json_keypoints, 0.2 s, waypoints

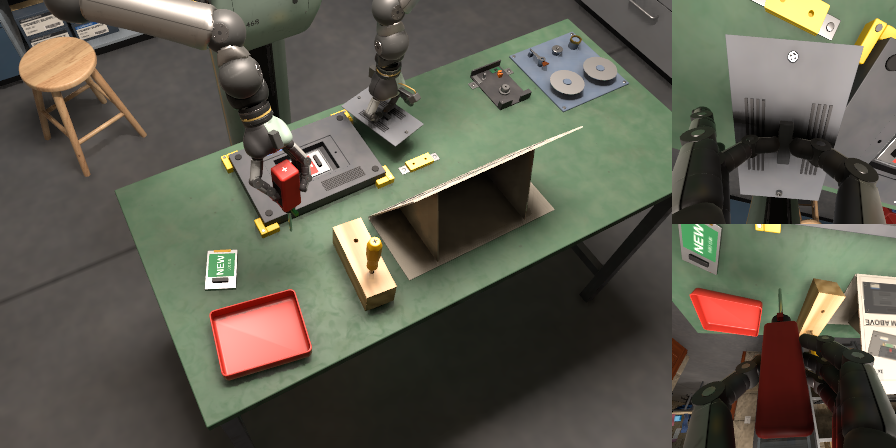R 638 -197 257, 52 8 -85, -16 99 0, 36, tips 0 -28 144, 23 25 146, 0 25 146, -23 23 146. L 417 167 73, 0 -1 -100, 30 -95 1, 8, tips 0 14 128, 23 -86 142, 0 -12 130, -23 -78 145. Base. Camera 1273 -429 1183, -47 25 -85, 46 89 1
{"right": {"points": [575.8, -206.7, 358.7, 642.6, -224.4, 256.7, 633.4, -169.0, 256.5], "thumb": [0.0, -28.4, 144.2], "index": [23.0, 25.2, 146.2], "middle": [0.0, 25.4, 146.3], "ring": [-23.0, 23.1, 146.4]}, "left": {"points": [417.6, 168.1, 193.1, 421.5, 153.3, 73.3, 413.0, 180.4, 73.0], "thumb": [0.0, 14.5, 128.0], "index": [23.0, -85.7, 142.1], "middle": [0.0, -11.6, 129.9], "ring": [-23.0, -77.8, 144.6]}, "base": [0.0, 0.0, 0.000]}

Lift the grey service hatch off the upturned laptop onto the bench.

{"right": {"points": [575.4, -206.4, 360.0, 640.9, -216.8, 257.9, 634.2, -176.1, 257.8], "thumb": [0.0, -5.7, 136.6], "index": [23.0, 12.4, 142.6], "middle": [0.0, 12.2, 143.4], "ring": [-23.0, 12.6, 143.4]}, "left": {"points": [413.5, 205.8, 180.3, 413.9, 195.9, 60.3, 412.2, 215.8, 60.3], "thumb": [0.0, 2.7, 120.8], "index": [23.0, -88.7, 140.1], "middle": [0.0, 8.3, 116.6], "ring": [-23.0, -77.9, 144.6]}, "base": [0.0, 0.1, 0.000]}
